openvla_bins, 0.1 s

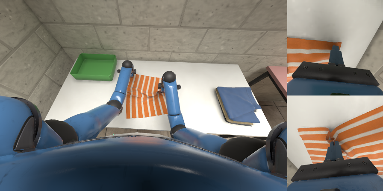R 149 -36 796, 1 31 95, -7 95 -31, 3. L -105 -194 931, 4 7 100, 6 -100 7, 0. Base. Head 5 62. Camera 764, 0 -47 -88

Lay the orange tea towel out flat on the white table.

128 128 128 128 128 128 11 128 128 129 128 128 128 0 128 128 128 128 128
